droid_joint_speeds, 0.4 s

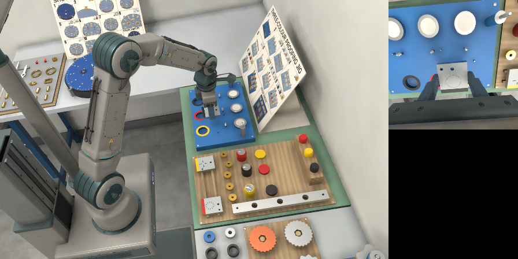R joints -46 27 -4 107 3 46 40, 414 331 88, -1 0 -100, 1 -100 0, 55. Torso joints 462. Base. Camera 400 -576 1037, -4 66 -75, 99 -10 -14

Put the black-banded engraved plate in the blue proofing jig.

[-0.20, 0.46, 0.02, -0.73, -0.02, 0.26, 0.29, 0.59, 0.000, 0.000, 0.000, 0.000]
